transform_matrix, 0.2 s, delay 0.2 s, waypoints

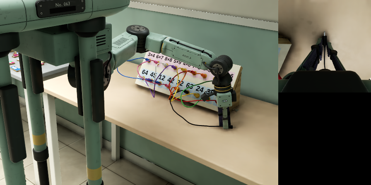R 671 -294 21, 11 -16 -98, -84 -55 -1, 13. Base. Camera -420 -721 636, 71 57 -40, 64 -77 3
matrix: 0.537 -0.836 0.112 0.671 -0.821 -0.548 -0.158 -0.294 0.193 -0.007 -0.981 0.021; gripper: 0.013
base: 0.000 0.000 0.000

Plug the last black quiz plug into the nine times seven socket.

matrix: 0.620 -0.780 0.086 0.650 -0.772 -0.626 -0.111 -0.289 0.140 0.003 -0.990 0.078; gripper: 0.000
